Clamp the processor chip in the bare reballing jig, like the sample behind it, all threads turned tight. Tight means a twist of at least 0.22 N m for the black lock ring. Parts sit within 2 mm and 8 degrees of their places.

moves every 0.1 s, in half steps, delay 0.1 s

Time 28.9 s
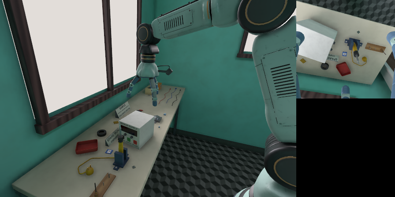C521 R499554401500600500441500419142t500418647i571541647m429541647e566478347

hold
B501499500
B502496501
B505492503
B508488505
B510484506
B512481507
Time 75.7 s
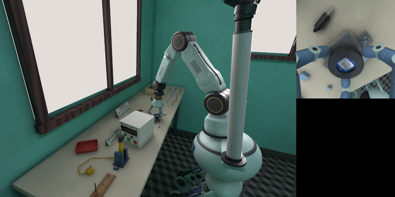C521 R521632501500600500600500508059t500462643i532519641m468519641e547494464

R500500500500392500500t500500499m499500500
R500500500500390500500i501501500m499500500
R500500500500392500500
R500500500500390500500
R500500500500390500500
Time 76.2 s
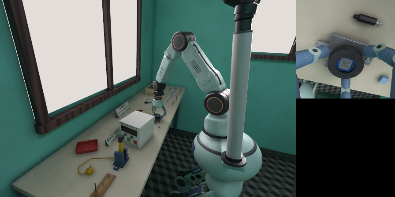C521 R521632501500600500544500590061t500461641i534519641m467519641e547494464

R500500500500390500500
R500500500500390500500
R500500500500390500500
R500500500500392500500
R500500500500392500500
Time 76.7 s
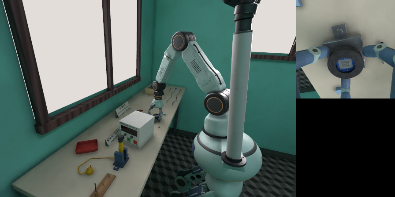C521 R521632501500600500445500584062t500461641i534520641m467519641e547494464

R500500500500390500500
R500500500500390500500
R500500500500392500500
R500500500500394500500
R500500500500392500500
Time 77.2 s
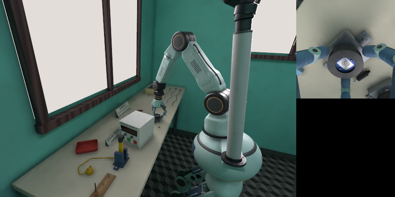C521 R521632501500600500400500495062t500461641i534520641m467519641e547494464

R500500500500390500500
R500500500502390499500
R500500500502392499500
R500500500500392500500
R500500500500392500500
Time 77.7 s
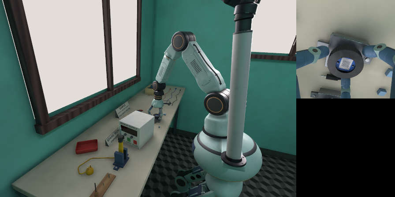C521 R521632501500600500453500412062t500461641i534520641m467519641e547494464

R500500500500396500500t500502498i496497494m504498494
R500500500500422500500t500505494
R500500500500454500500t500504494i496498494m504498494
R500500500500480500500i500500501m499500500
R500500500500494500500t500502502i496498500m504498500
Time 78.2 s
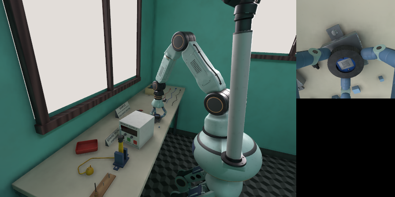C521 R521632501500600500530500405054t500465636i531518635m470517635e547494464

Rt500504503i490494497m510495497
Rt500510500i484490492m516492493
R500500500500504500500t500513496i481489490m519490490
R500500500500526500500t500514495i480489489m520490490
R500500500500552500500t500514495
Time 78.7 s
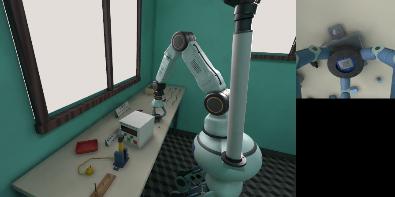C521 R521632501500600500531500405051t500467639i529516636m471516635e547494464

R500500500500580500500
R500500500498600501500t500514495
R500500500498606501500
R500500500498608501500
R500500500498610501500
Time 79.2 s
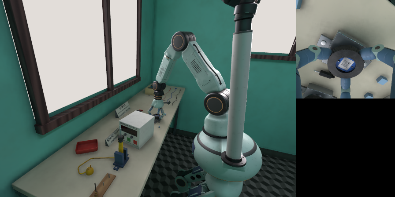C521 R521632501500600500457500410050t500467639i529516636m472516635e547494464

R500500500500612500500
R500500500500610500500
R499500498498610501500
R499500498498612501500
R500500500500608500500
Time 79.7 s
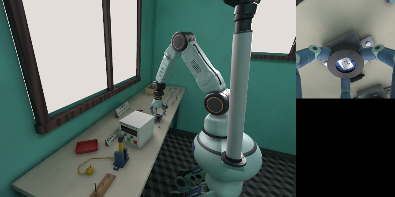C521 R521632501500600500400500492050t500467639i529516636m472516635e547494464

R499500498501608502500
R499500498501610502500
R500500500501612502500
R499500498501610502500
R499500498501610502500
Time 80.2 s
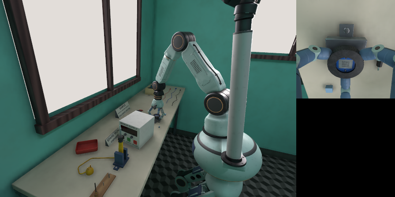C521 R521632501500600500442500581050t500467639i529516635m472516635e547494464

R500500500500610500500
R498500501500612500500
R498500501501608502500t500515494
R500500500502608501500
R500500500502610499500
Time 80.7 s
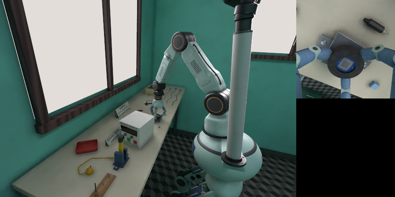C521 R521632501500600499541501591050t500467639i529516635m471516635e547494465

R498500501500610500500
R498500501500610500500
R500500500500610500500
R500500500500610500500
R500500500499610498500
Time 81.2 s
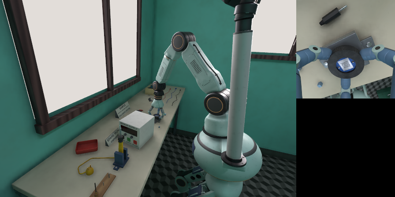C521 R521632501499600500599501511050t500467639i529516635m472516635e547494464

R500500500499604498500t500512495i484492493m515492493
R500500500502576499500t500504499i494497498m505497498
R500500500502542499500t500499502i501500502m499500502
R500500500499496498500t500496504i502501504m498501504
R500500500499456498500t500498503i502501505m498501505
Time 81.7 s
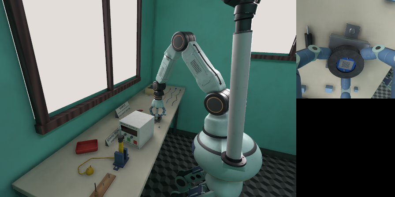C521 R521632501499600501578501438052t500466639i530517636m471517636e547494464

R500502500500428500500t500499502
R500500500500410500500t500498501
R500500500500402500500t500498500i501501500m499501500
R500500500500402500500t500498499m498501500
R500500500500404500500t500499498
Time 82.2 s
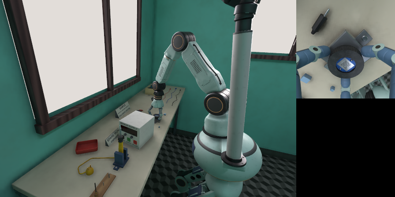C521 R521632501500600500600500500058t500462643i533518641m468518641e547494464

R500500500500404500500
R500500500500402500500
R500500500500402500500i500501500
R500500500500404500500
R500500500500404500500
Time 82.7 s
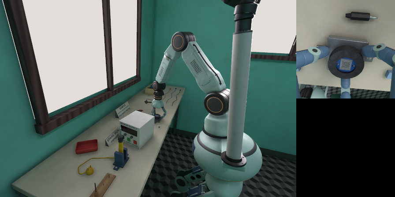C521 R521632501500600500561500580061t500461641i533519641m467519641e547494464

R500500500500402500500
R501500502500402500500t500502498i496498494m504498494
R501500502500404500500t500505494
R500500500500408500500i496498494m504498494
R500500500500430500500t500502497i501500500m499501502
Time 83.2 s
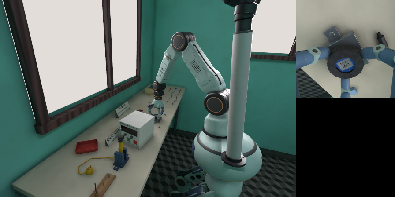C521 R521632501500600500474500597055t500464638i530518636m470517636e547494464

R500500500500460500500t500504501i493495498m508496498
R500498500500504500500t500510500i485490494m516491493
R500500500500544500500t500515497i479487489m521488488
R500500500500580500500t500515496i480488490m520488489
R499500498500602500500t500515495m519489490
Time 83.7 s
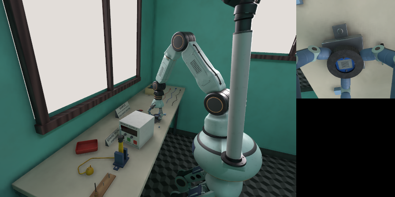C521 R521632501500600500456500590050t500466638i528517635m472516636e547494464

R499500498500610500500
R499500498500608500500
R500500500502610499500
R500500500502606499500
R499500498500584500500
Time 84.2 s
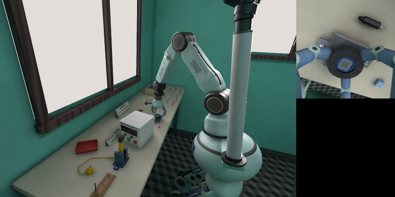C521 R521632501500600500552500585050t500467639i528517635m472516636e547494465

R499500498500562500500
R500500500499550498500
R500498500499548498500
R500500500502546499500
R500500500502548499500
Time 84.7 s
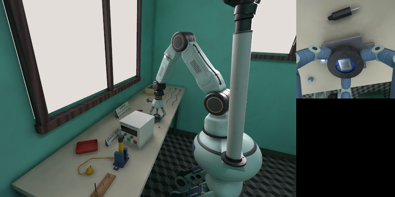C521 R521632501500600499592501539050t500467639i528517635m472517636e547494465

R498498501499548498500
R498500501499546498500
R498500501500546500500
R498498501500546500500
R498500501499536498500i479490490m517486490
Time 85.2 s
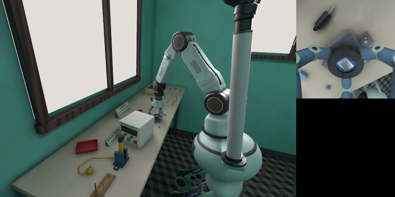C521 R521632501499600500600501496050t500467639i529516636m473518636e547494464

R500500500500492500500
hold
hold
hold
hold
R498500501499500498500t500513495i485491494m514491493
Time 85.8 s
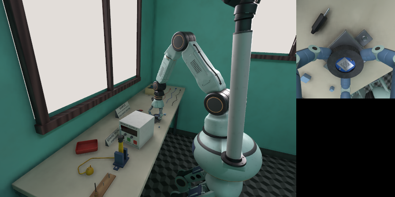C521 R521632501499600500600501491050t500466639i528517636m472516636e547494464

R498498501499500496500t500504499i495497498m505497498
R500492500t500499501i501500501m499500501
R500484500t500496504i502501504m498501504
R500464500t500495505i503502506m497501506
R500444500t500493507i508504510m492504510
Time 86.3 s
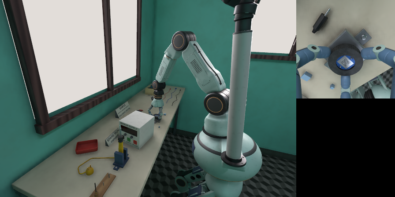C521 R521630501500600500600500491056t500463642i531519639m469518639e548494464

R501430498t500495504i506503507m494504507
R500422500
R500424500m499501500
R500436500t500498500
R500456500
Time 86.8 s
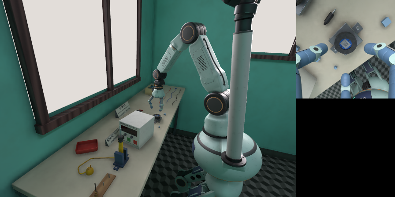C521 R521610501500600500600500491070t500457647i538522647m462522647e556484454

R500472500t500499500
R500486500i501500500
hold
hold
hold
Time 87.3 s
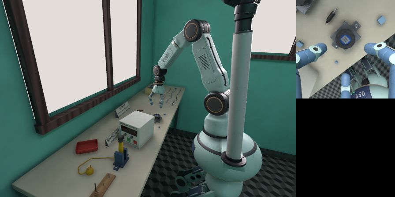C521 R521605501500600500600500491072t500456647i538522647m462522647e559481451

hold
hold
hold
hold
hold
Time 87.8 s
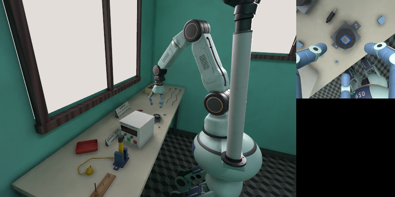C521 R521605501500600500600499491072t500456647i538522647m462522647e559481451

done
